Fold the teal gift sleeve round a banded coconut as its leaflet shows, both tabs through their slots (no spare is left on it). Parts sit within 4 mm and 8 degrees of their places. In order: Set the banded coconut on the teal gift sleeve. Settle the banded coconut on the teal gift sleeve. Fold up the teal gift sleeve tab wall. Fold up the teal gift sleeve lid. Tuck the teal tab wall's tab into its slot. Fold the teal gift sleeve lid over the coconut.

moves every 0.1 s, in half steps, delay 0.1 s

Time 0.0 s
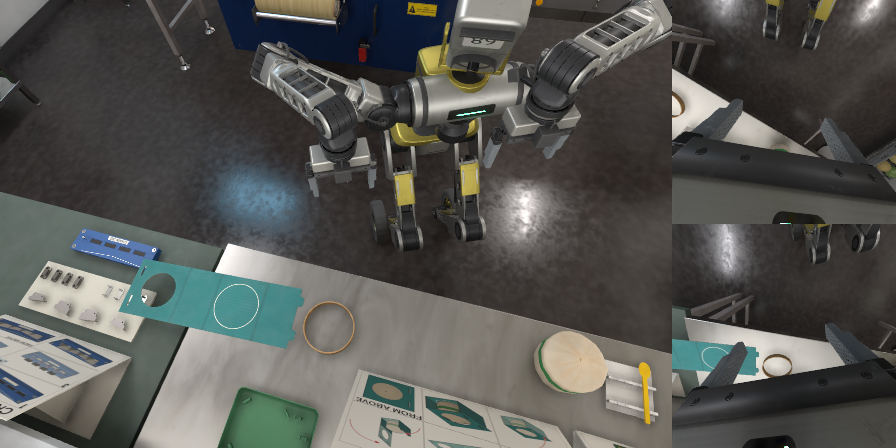C562 R491672358501600500599499513110e455638417 L578657361500600500599500513110e633617405

hold
R500494500 L500494500
R500482500e500482500 L500482500e500482500
R500464500e500464500 L500464500e500464500
R500452500e500454500 L500452500e500454500
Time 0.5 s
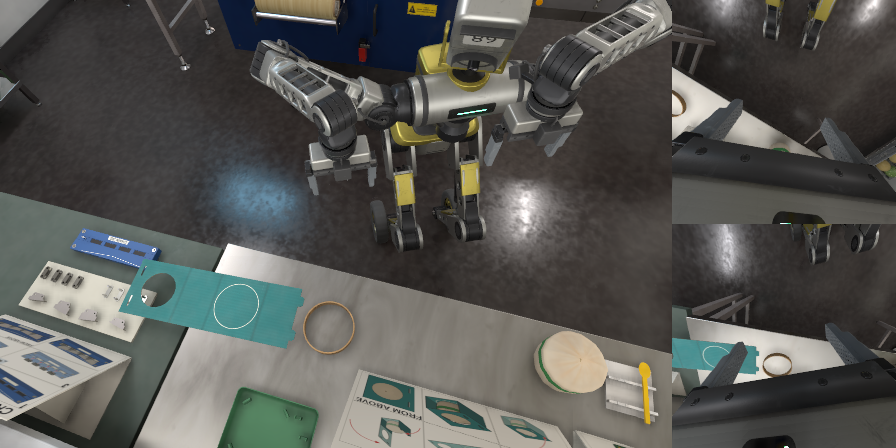C562 R491669358501600500599499513110e455636417 L578654361500600500599500513110e633616405

R500446500e503452500 L500446500e497456500
R500452500e503454500 L500452500e498458501
R500460500e500458500 L500460500e500458500
R500466500e497462500 L500466500e503458500
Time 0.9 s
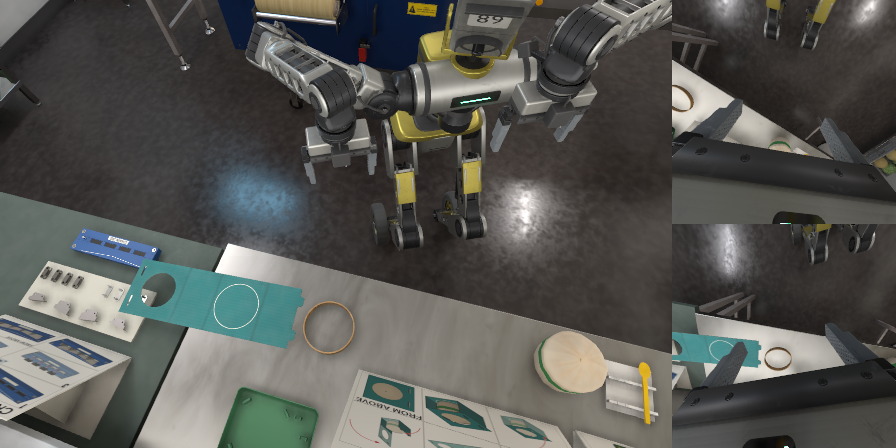C562 R491659358501600501599499513110e455626417 L578643361500600500599500513110e632606405

R500476500e494470499 L500476500e504464499
hold
hold
hold
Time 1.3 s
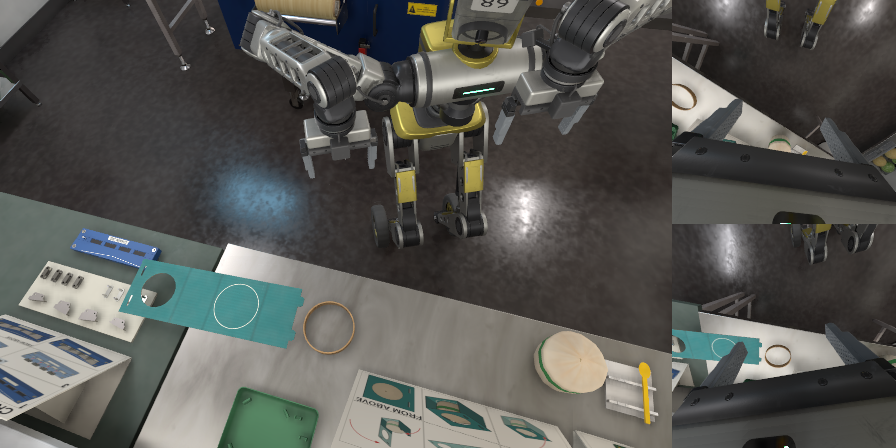C562 R491655358501600500599499513110e455620417 L578639361500600500599500513110e633599405

hold
hold
B500500498
B500500493
B501500484
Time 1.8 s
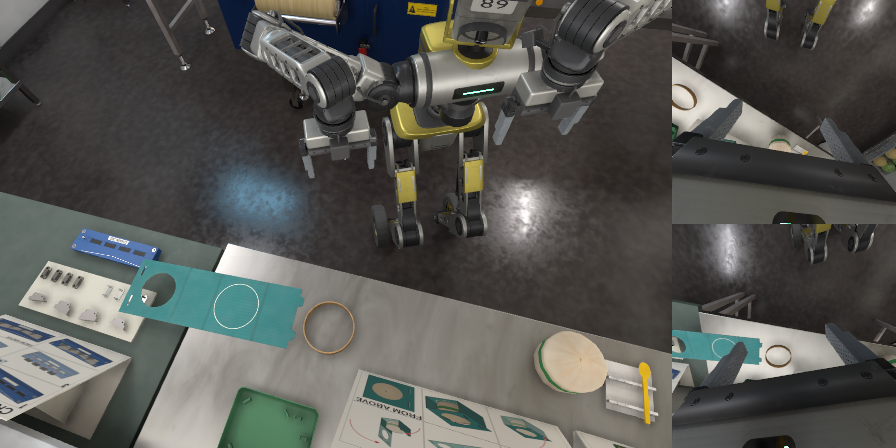C562 R490655358501600500599499512110e455620417 L578639361500600500599500513110e633599405

B502500474
R498500501 B503500464
L499500498 B503500456
B503500448
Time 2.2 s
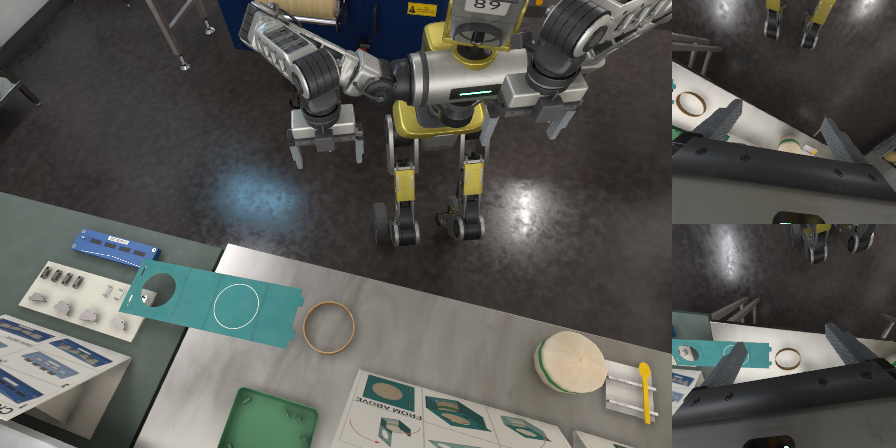C562 R483655365501600500600499504110e453620425 L571639359500600500600500504110e630599399

L498500501 B504500441
B504500435
B504499430
R498500501 B505499425
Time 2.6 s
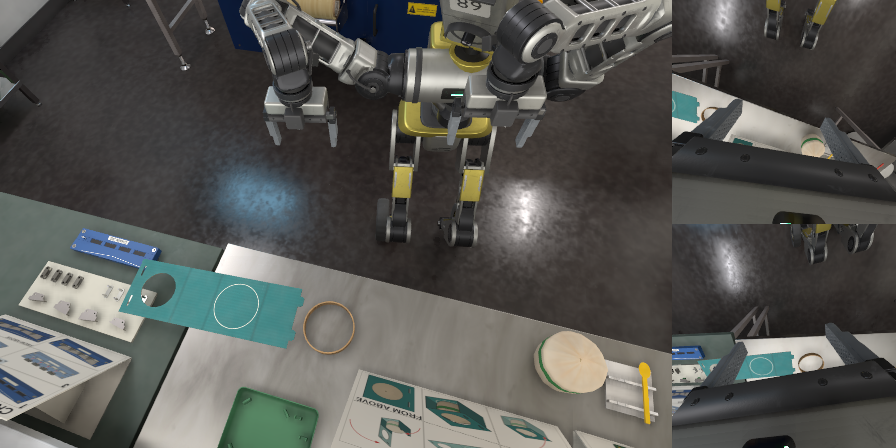C562 R470655379501600500599499486110e451620443 L555639358500600500599500486110e621599388

B505500421
L499500498 B505500419
B505500418
B506499417
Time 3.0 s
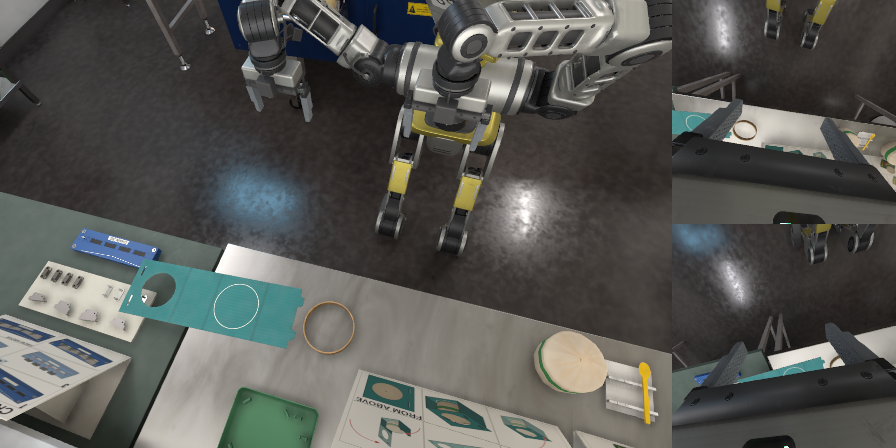C562 R457655402501600500593499463110e454621468 L535639362500600500593500463110e606600375

B506499418
B505500420
B504500424
B504500428
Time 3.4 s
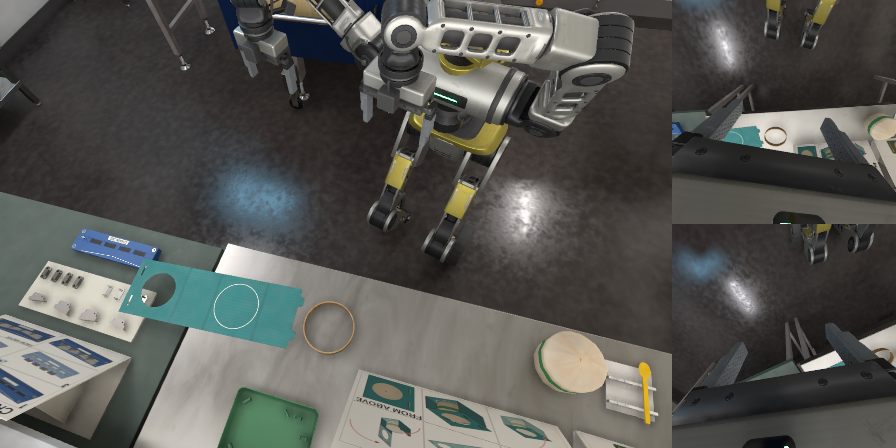C562 R450655428501600500581499442110e463621493 L515639370500600500581500442110e588600365

B505500432
B505500438
B504500445
B503499453
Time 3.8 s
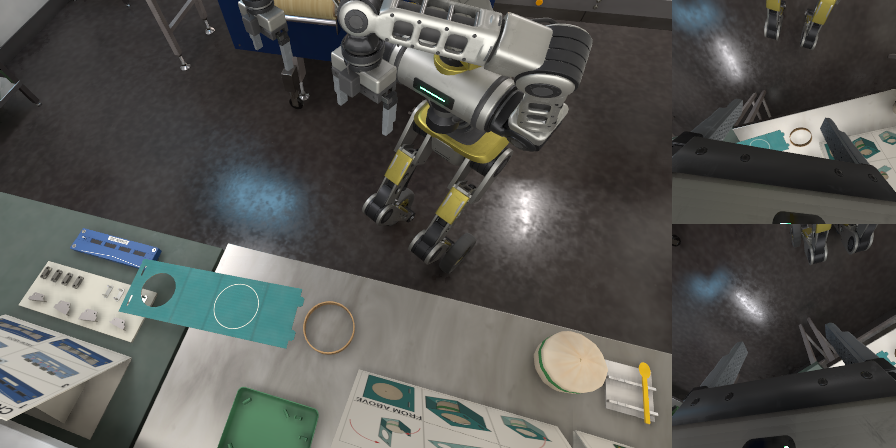C562 R449655449501600500568499427110e475621511 L502639379500600500569500427110e571600361

B502499461
L502500499 B502500470
R500500497 B501500479
B501500488
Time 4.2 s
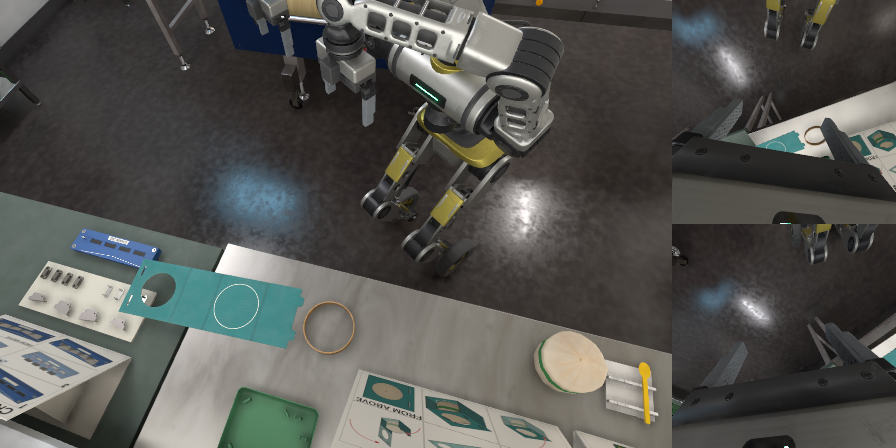C562 R450655461501600499560499420110e483621521 L495639386500600500560500420110e561600360

B502500496
B509500500
L500500497 B520500500
B532500498
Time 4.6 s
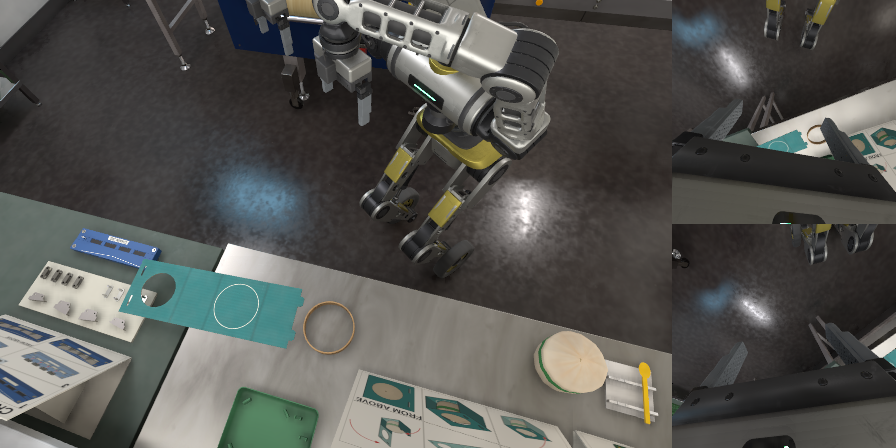C562 R449655461500600499559499419110e484620521 L493639386499600500559500419110e559599359

B543500497
B551500497
B558500497
B563500496
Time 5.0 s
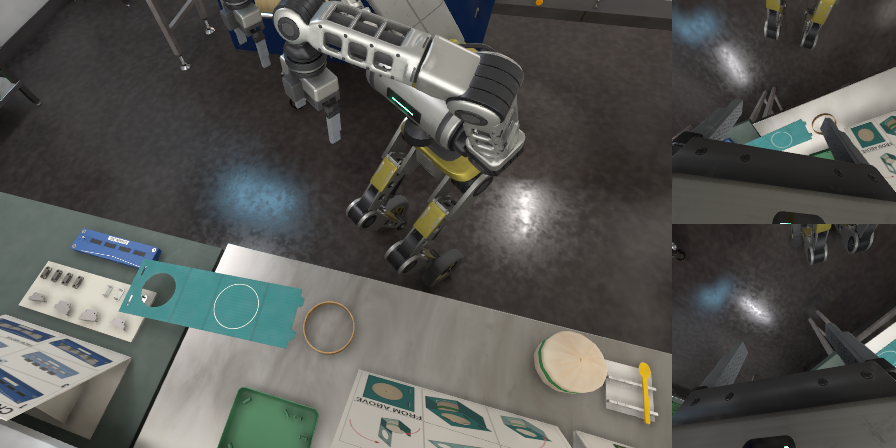C562 R433655451501600500558499419110e471620512 L477639375500600500559500419110e545599349

R499500498 B566500496
B567500496
B566500497
B563500497
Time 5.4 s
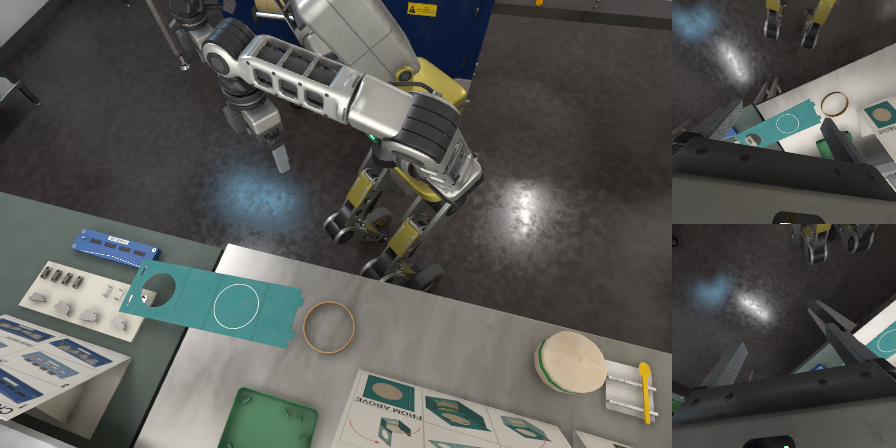C562 R411655435501600500557499418110e449620496 L453639359500600500558500418110e521599333

B557499497
B550499497
B542500497
B532500498
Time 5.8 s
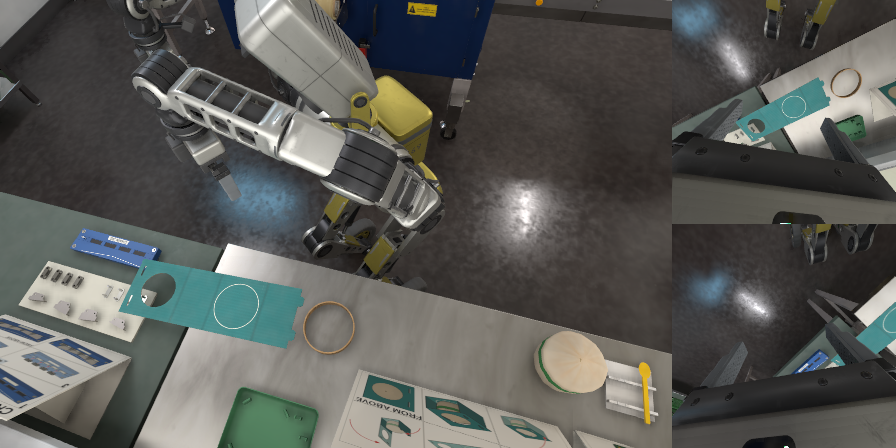C562 R391655423501600500557499418110e429620483 L433639346500600500557500418110e500600319

B521500499
B510500500
B502500503
B499500508
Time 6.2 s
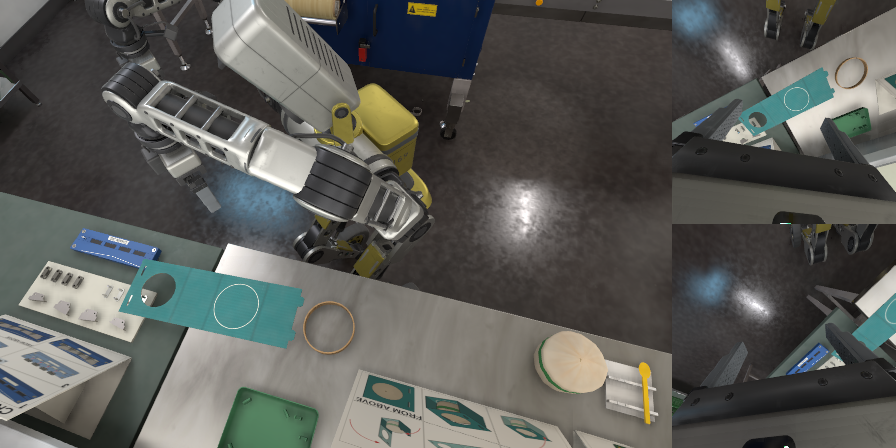C562 R385655418501600500556499417110e421620477 L427639341500600500557500418110e491600313

B500500516
B501500524
B502500531
B502500538
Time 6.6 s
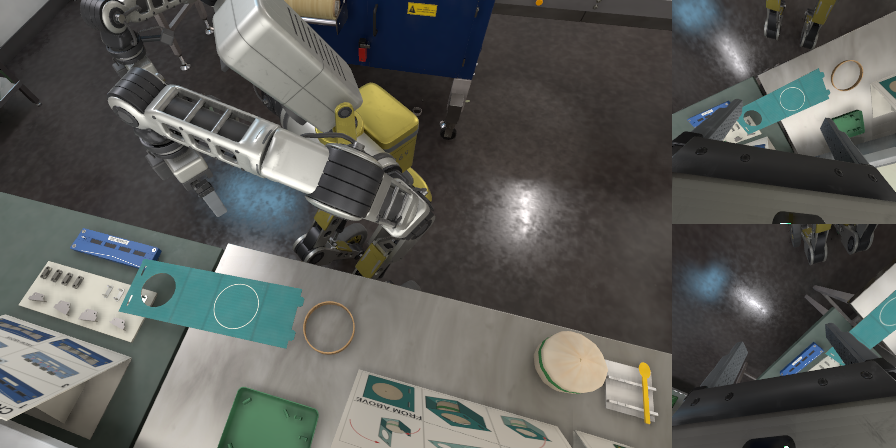C562 R384655412501600500561499421110e418620474 L430639338500600500561500421110e495599313

R499500498 B502500544
B502500551
L502500499 B502500557
R502500499 B502500562
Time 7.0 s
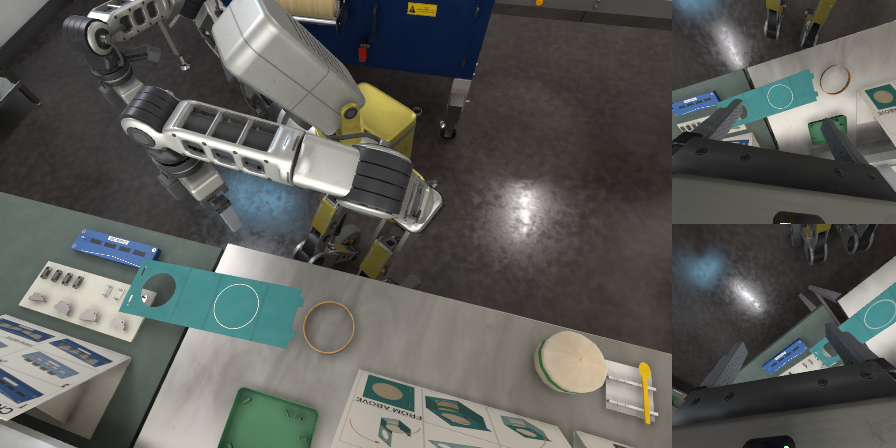C562 R381655396501600500571499430110e407620462 L437639328500600500572500430110e504599312

B502500567
B503500571
B503501575
B503501579
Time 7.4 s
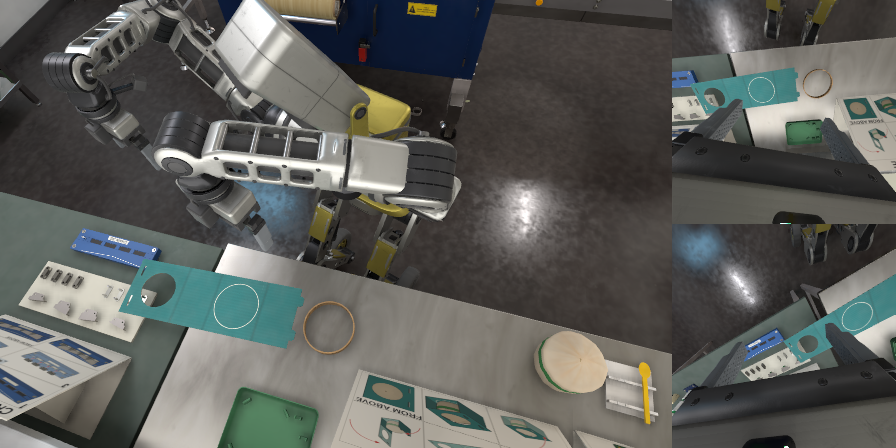C562 R381655371501600500584499446110e394620442 L450639317500600500584500446110e519599314

B502500582
B502500583
R500500500 L500500500 B503500584
B503500585
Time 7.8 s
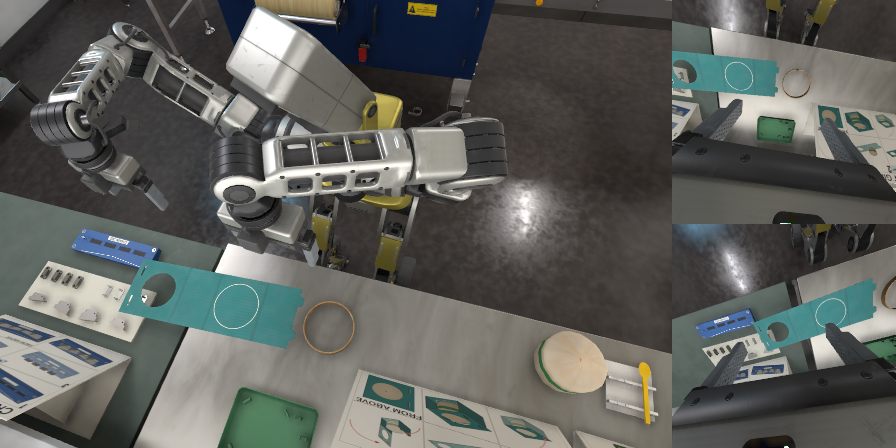C562 R389655343501600500595499468110e383620415 L468639307500600500595500468110e535600321

B503500586
R500500500 B503500585
B503500584
B503500582
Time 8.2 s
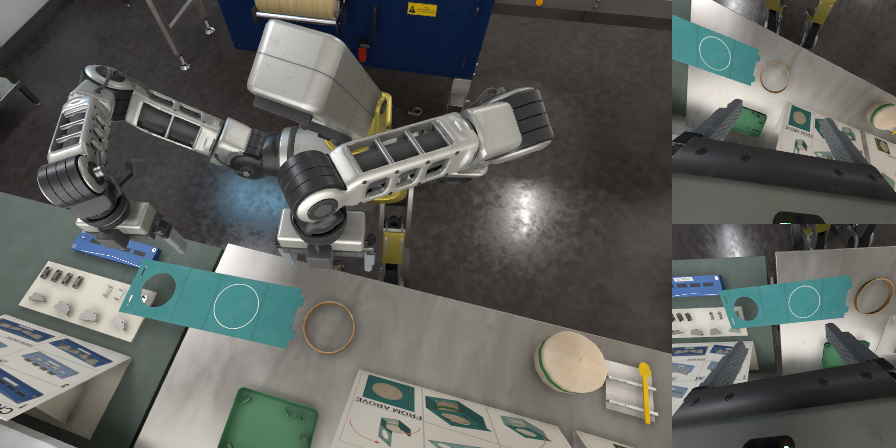C562 R403655315501600501600499493110e380620384 L489639301500600500600500493110e551600332

B503501579
B502501575
B502500572
B502500568
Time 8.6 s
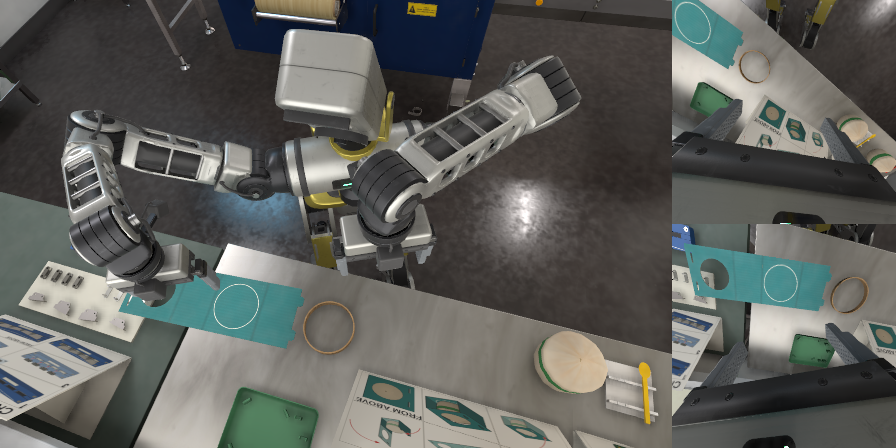C562 R422655295501600501599499516110e384620356 L510639301499600500599501516110e562600345

B502500563
B502500557
R498500501 B502500552
L497500500 B502500546
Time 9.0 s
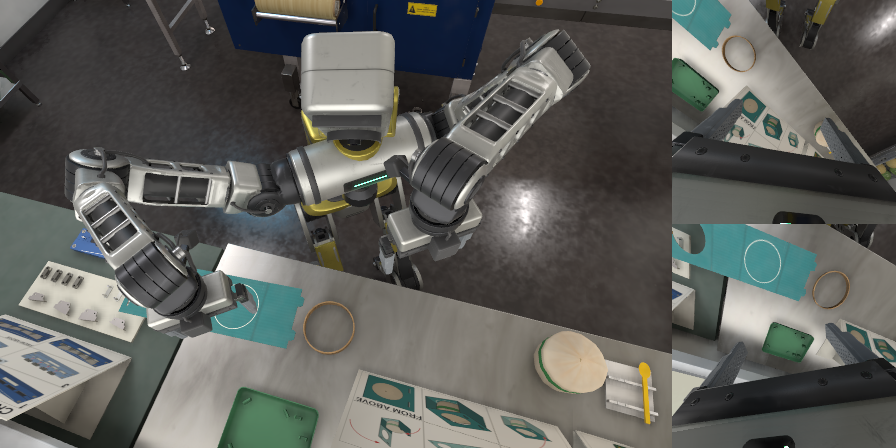C562 R440655282500600501594499534110e391620334 L525639304500600500594500534110e569600357

B501500539
B501500531
R498500501 B501500524
B501500518
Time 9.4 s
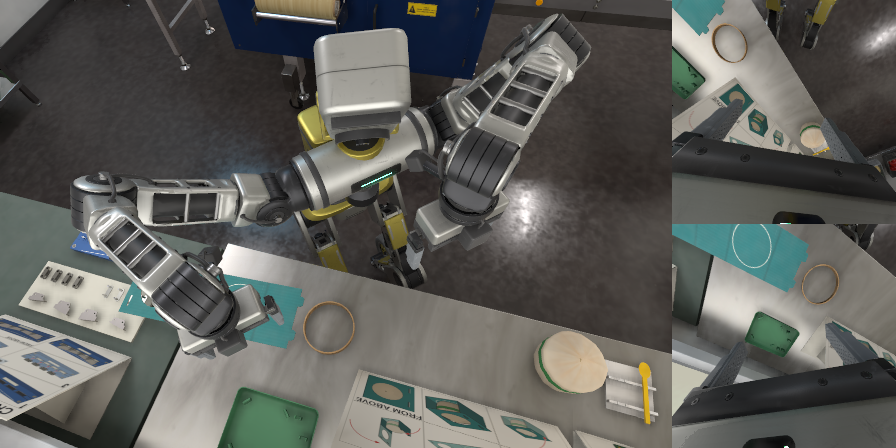C562 R452655276500600501590499544110e398620321 L533639307500600500590500544110e571600366

R497500500 L499500498 B500500510
hold
hold
R500500500
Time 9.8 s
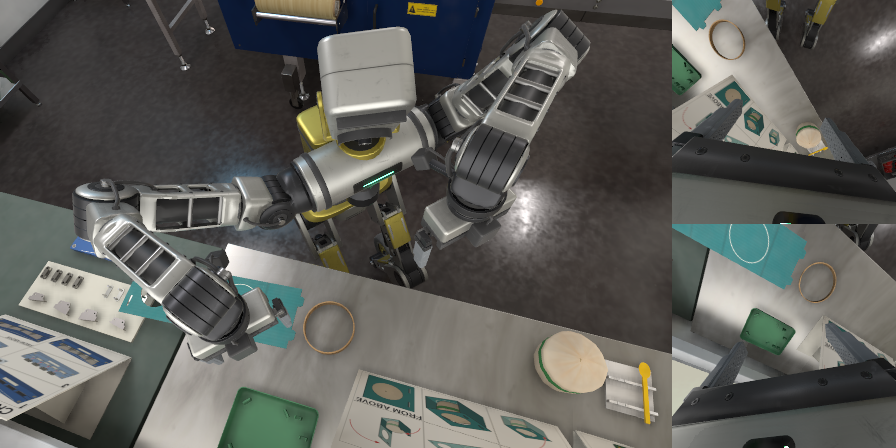C562 R454655275500600501589499546110e400620318 L535639307500600500589500546110e572600368

hold
hold
R489516506503506497500 L509506498500496503500
R477538513506514495493 L517512496499492506495
R464562522511524491500 L528520493501488507500
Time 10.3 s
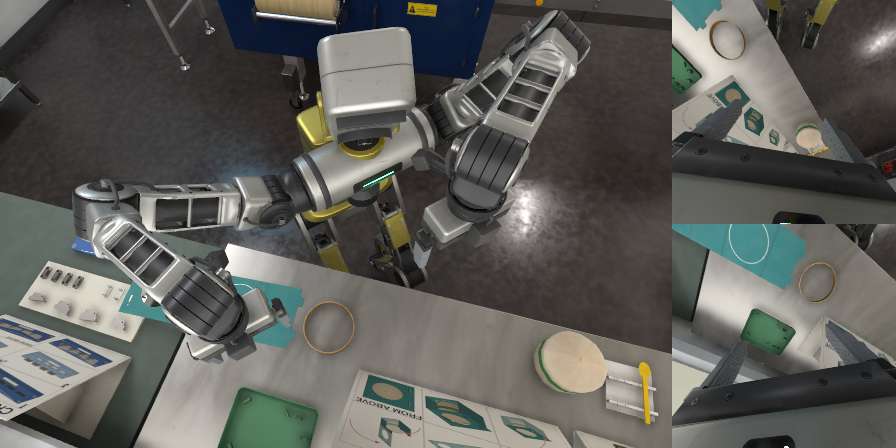C562 R453656276501600501590498544110e399622318 L536640307499600500588501547110e572600368

R457578530511530488492 L535524492499484508490
R467578526511530488500e450610499 L537524491499482508500
R484568521512526490500e469566515 L535522492499484508500
R492562519514524492500e480510542 L535522492500486510500
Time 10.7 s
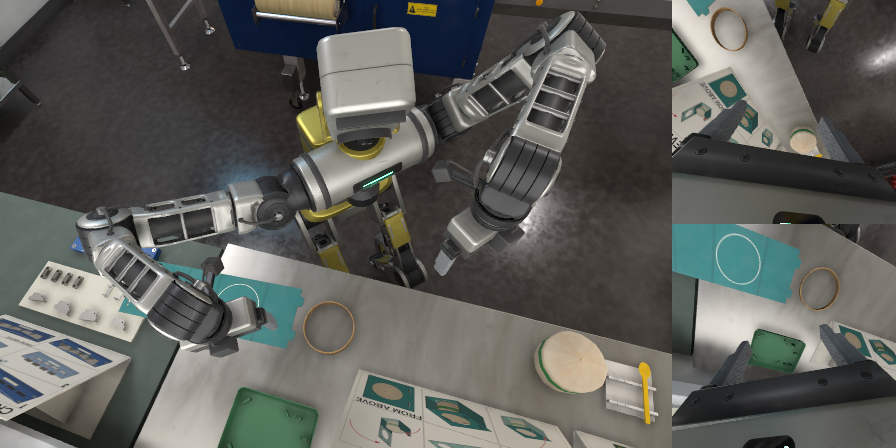C562 R446671281510599508596488526095e388642318 L542644306493600499582506557100e579602369

R501568520512530490491e487484554 L542526492499484511495
R516580520517540486500e492482545 L552534489498478514500
R544584516520546484492 L560540485500472516495
R576576508519546482500 L564542484500472516500
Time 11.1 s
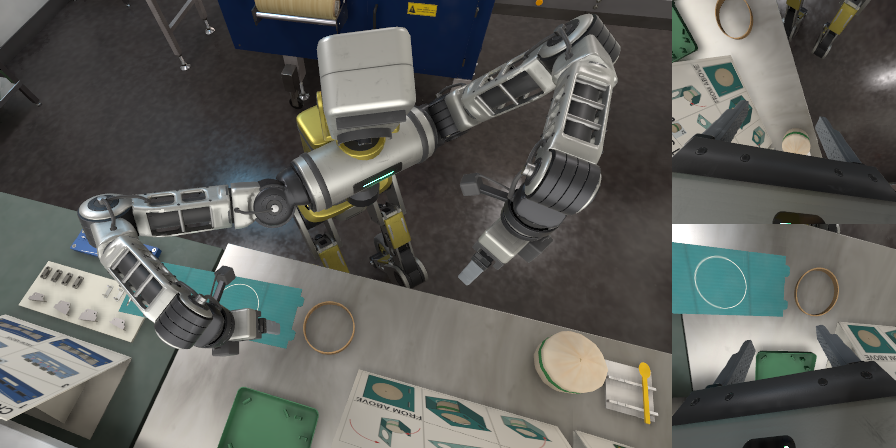C562 R446686285521597515598479501086e384642327 L552650304485599497573514567095e587605371

R600562499519544482494 L564542484498472517494e545524518
R613546494517540483500 L564542484498472517500e545528518
R615532490514534486495 L560538485500472516495e546534512
R604518488510526490500 L554534487498476514500
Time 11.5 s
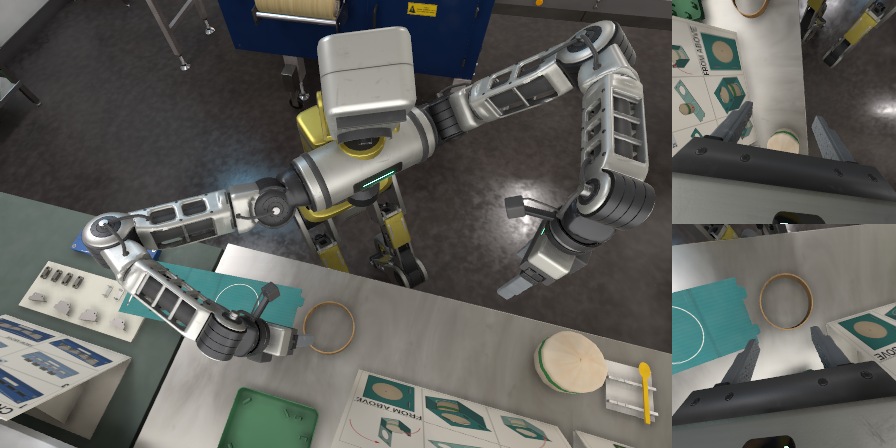C562 R466700285538591519589470467072e386650317 L565659301474596492555522580084e598611375

R592510487508522491496e557640418 L548530487499478511495
R599506482508522491500e575614424 L550532488499478511500e535536508
R613506481508524491497 L558538486500476516495e545552508
R623504480509524492500 L566540483498472517500e544554510
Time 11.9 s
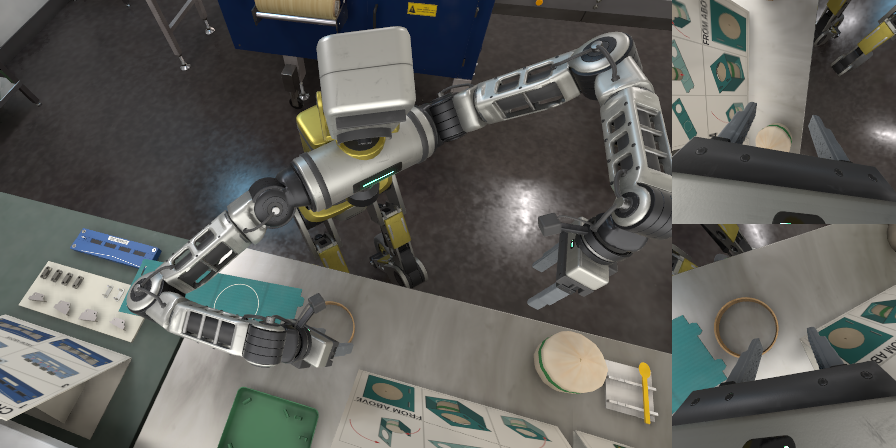C562 R487703283547586518580467449063e398679298 L576666298466593486538527588074e606618377

R623500480509522492500 L566540483498472517494e534544511
R622496479508520491500 L564540484498472517500
R623494478508520491500 L566542483498472517497
R622492476508520491500 L566542483500472516500
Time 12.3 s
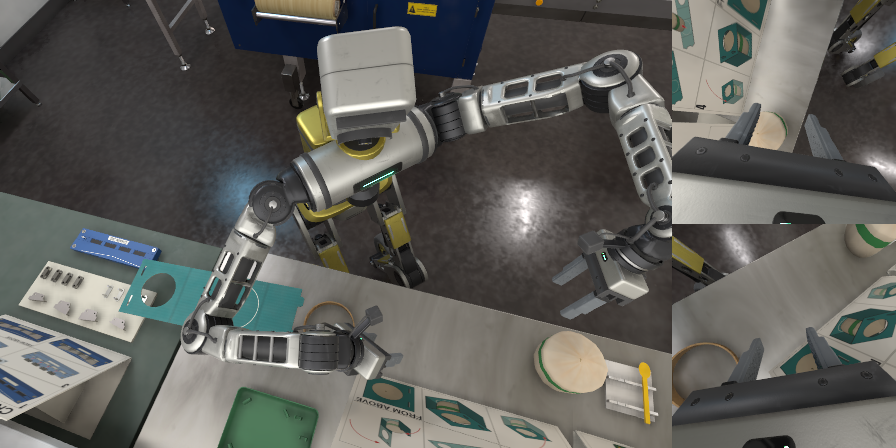C562 R513703279554582516569467435060e421691285 L590675294458588477515532594063e614628379

R622490476507520492500 L564540484500472516500
R621490475507518492500 L564540484498472517500
R621488475507518492500 L566540483498470517500
R620486473507516492500 L566540483498472517500
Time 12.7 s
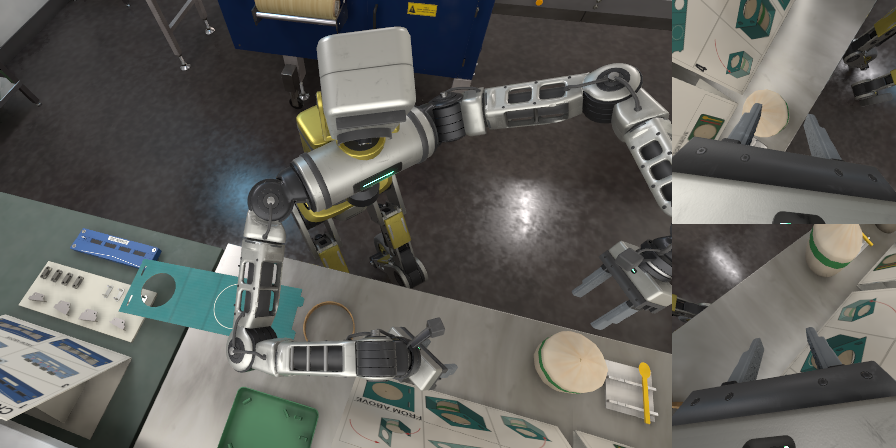C562 R540701274560579513558468425060e445693278 L604684291453582468492532594060e618636380

R620486473507516492500 L563538483498472514500
R617486473505516493500 L557534485498476514500
R612486474505514493500 L548528487499480511500
R593488479503512495500 L538522490499484508500
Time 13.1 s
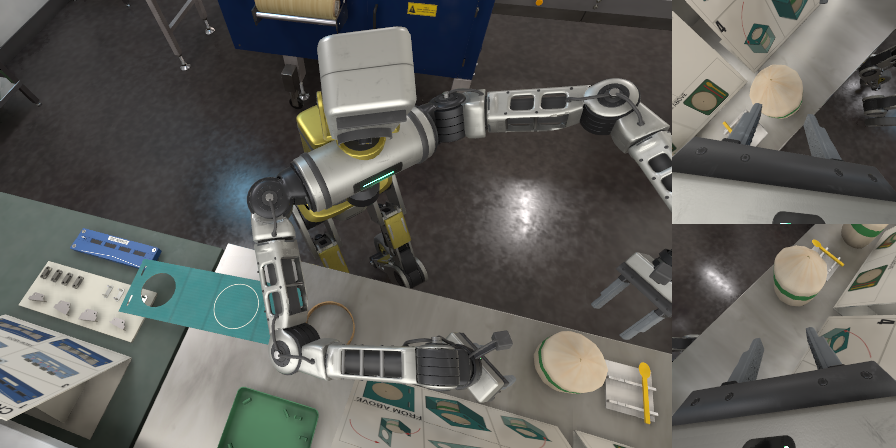C562 R566698269565576510548470417060e467689278 L618692287451576457469531590060e620644378

R570490482502510496500 L525516493499488506500
R540494486502506496500 L515508496498494504500
hold
R501502494
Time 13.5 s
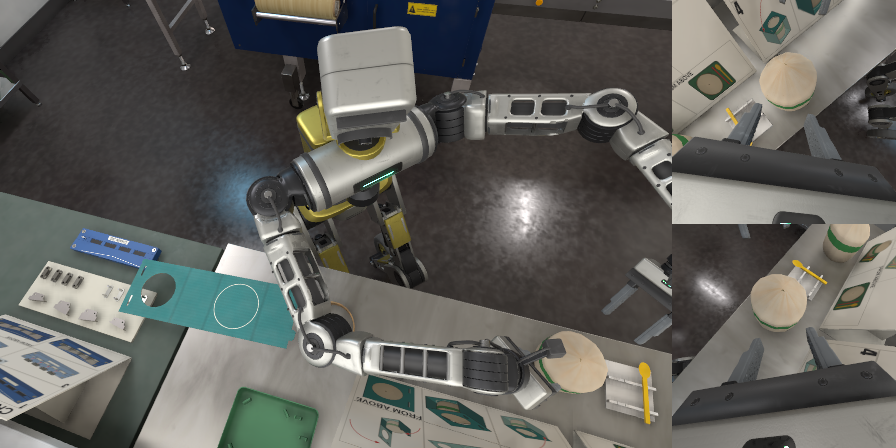C562 R582695267567574507542471414060e481684280 L624696286452573452460530587060e621648377

hold
L500500500
hold
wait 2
R506518501 L500518497
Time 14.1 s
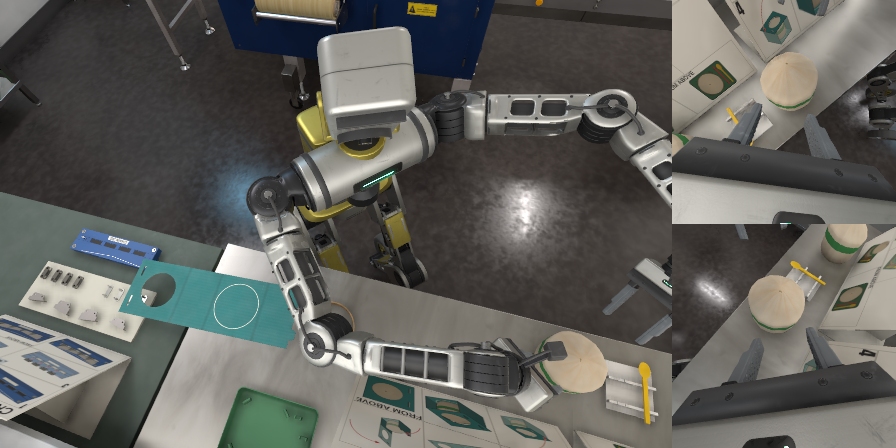C562 R582696266568573507541471414060e481684280 L624696286452573452460530587060e621648377

R514540499 L499540493
R522564498 L497564487
R525574496 L495576481
R523576497 L492576481
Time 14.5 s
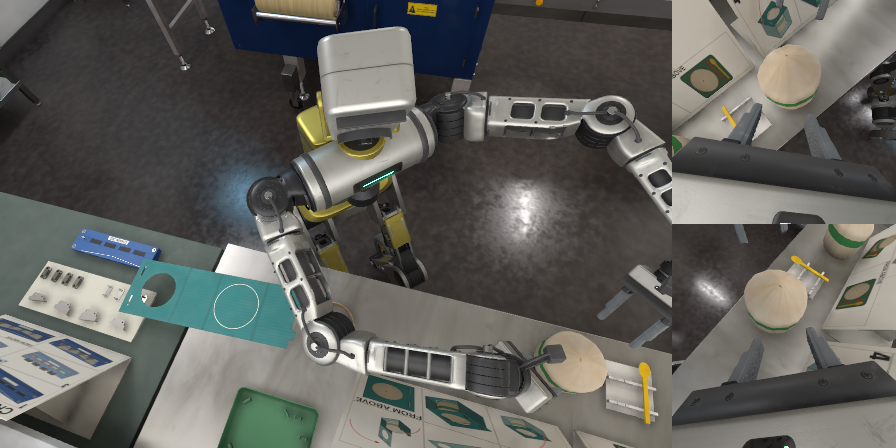C562 R584703266568573507541471414060e482687282 L624703284451573452460530587060e621651375

R524566498 L488566482500498500500
R522552502e521522519 L485550484e494516479
R522534505 L482534487
R522518508 L480518488
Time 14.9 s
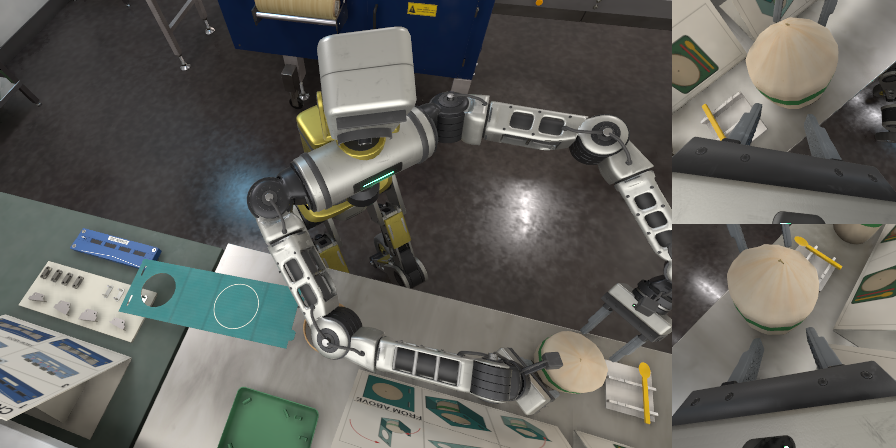C562 R590717266568573507541471414060e486692286 L621717280452573452459529586060e620658370

R523508510 L476510489
R523502510 L476504489
R526500513 L474500490
R526494513 L472498491
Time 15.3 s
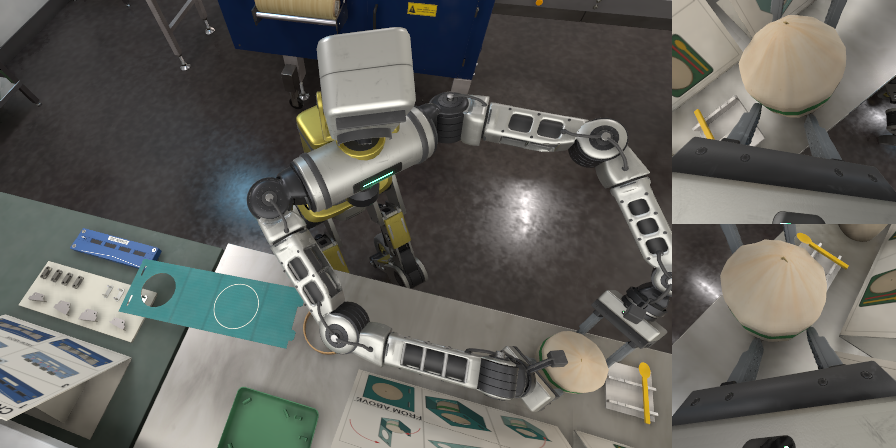C562 R593720266567574507541471413062e490692288 L618720278453574451458530586061e620658369

R523488515 L471492493
R523476515 L471480493
R521462516 L469466494
R521446516 L469454494
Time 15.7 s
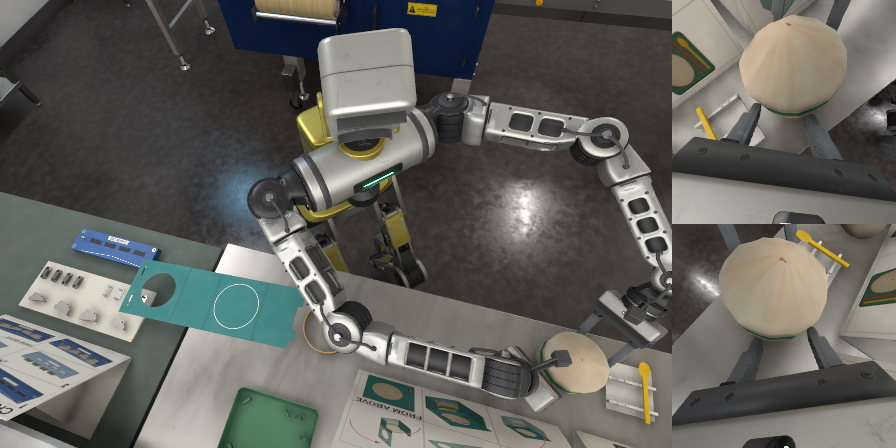C562 R594720266565575506541472413062e491690288 L619719278455575451457530585062e620657370

R521438516 L471450493
R521448516 L471462493
hold
hold
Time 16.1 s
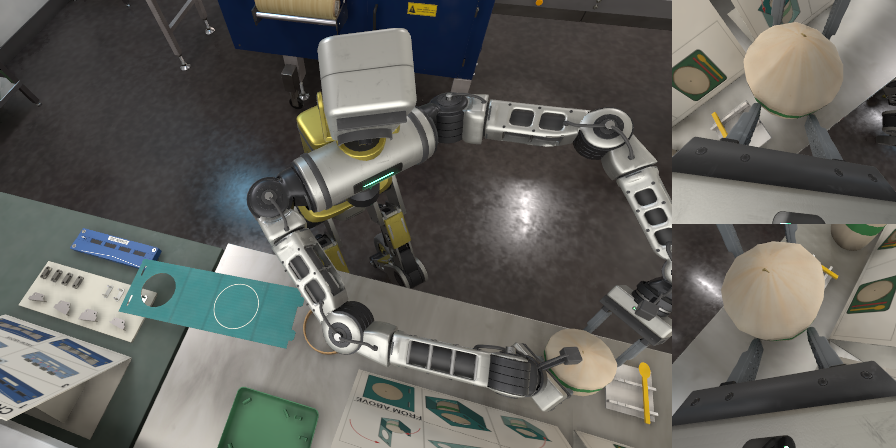C562 R594712266565576506541471413062e491686287 L619710278455575451457530585062e620653371

L471496493
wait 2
B499500502
B497500504
B495500507
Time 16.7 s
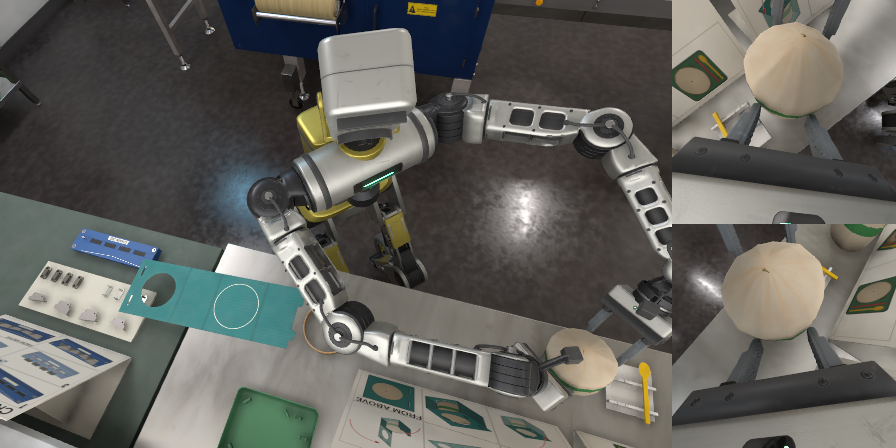C562 R594712266565576506541472413062e492686287 L619710278455575451457530585062e620653371

B494500510
B493500512
B492500514
B491500515
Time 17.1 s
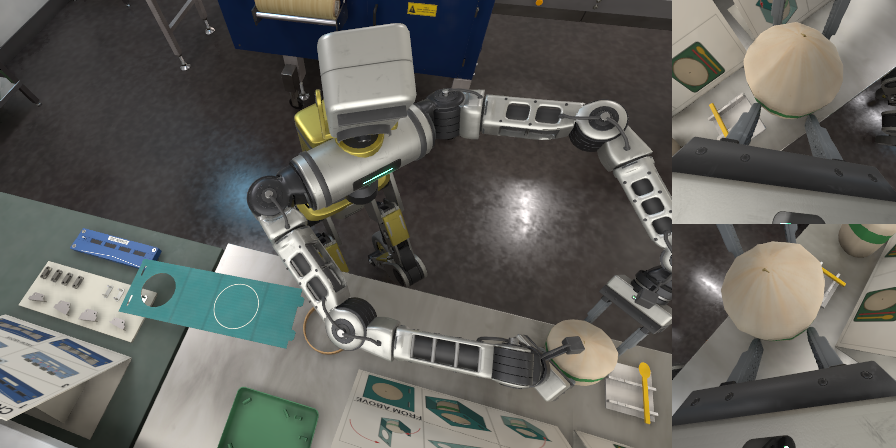C562 R596712271565576508544472415062e493686289 L620710284456575450454530584062e619653377

B490500516
B489500517
B489500517
B490500517
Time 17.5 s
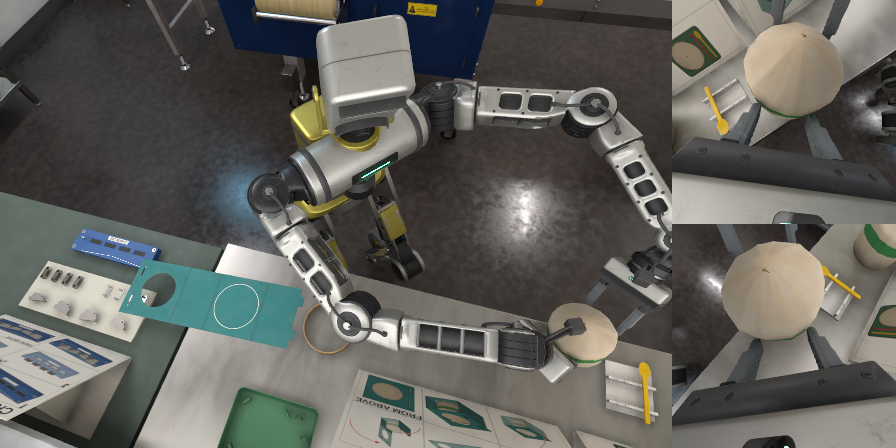C562 R599712280564576511548472417062e496686292 L623710293459575448451530582062e617653386

B491499516
B491499514
B492500512
B493500511
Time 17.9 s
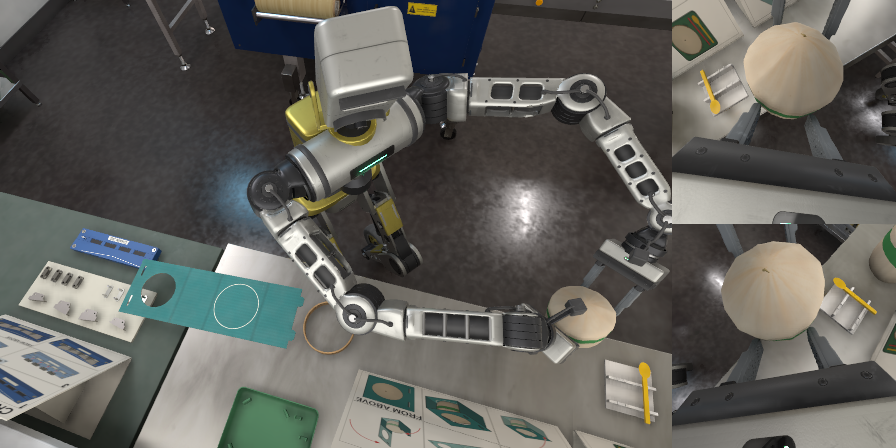C562 R602712288564576514552472419062e498686296 L625710303461575446447530579062e615653396

B495500509
B496500506
B498500503
B499500502
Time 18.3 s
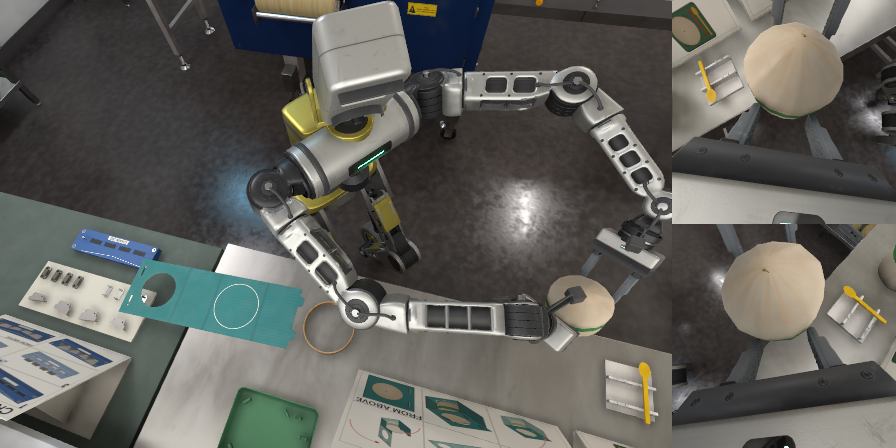C562 R603712293563576516554471421062e499686298 L626710309463575445445530578062e613653401

B498500504
B495500508
B492500512
B491500514
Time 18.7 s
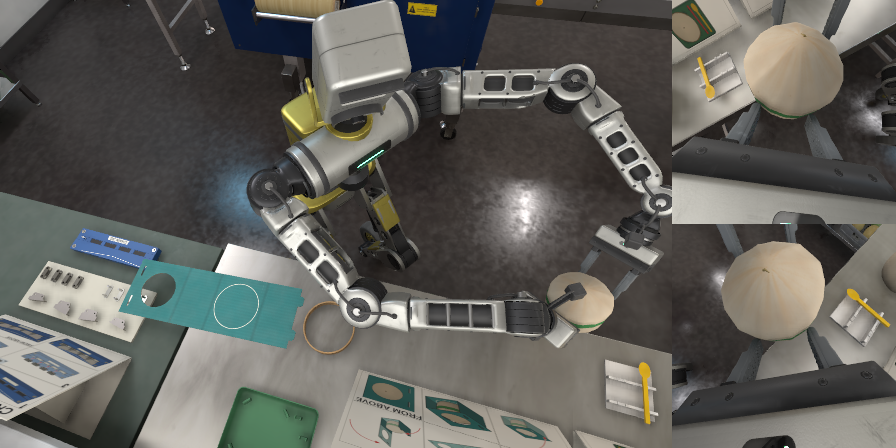C562 R604712296563576516555472421062e500686299 L626710311464575444444530577062e612653403

B491500514
B493500512
B495500509
hold
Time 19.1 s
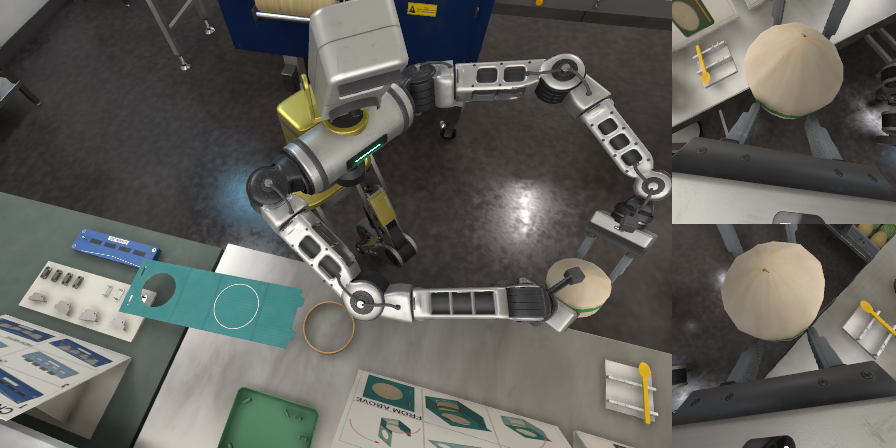C562 R605712303562576519558471424062e501686303 L627710320466575443441530575062e610653411

B499500499
B499500496
B498500494
B497500491
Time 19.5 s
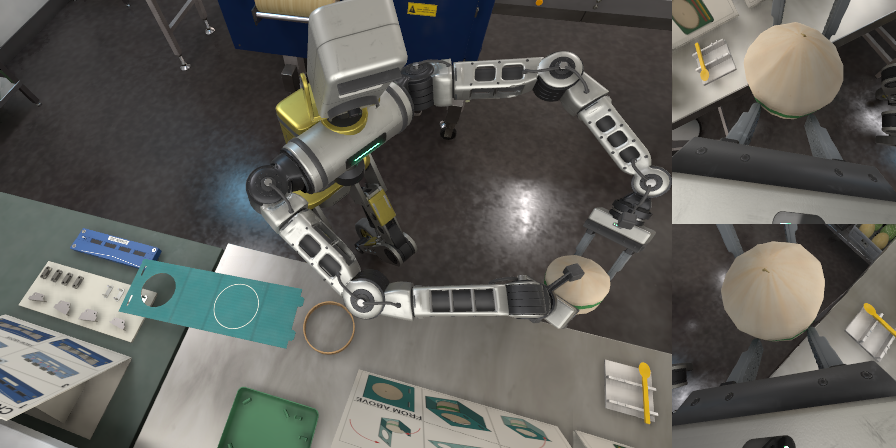C562 R605712304562576519558472424062e501686303 L627710321466575443440530575062e609653412

B496500489
B495500487
B495500486
B494500484
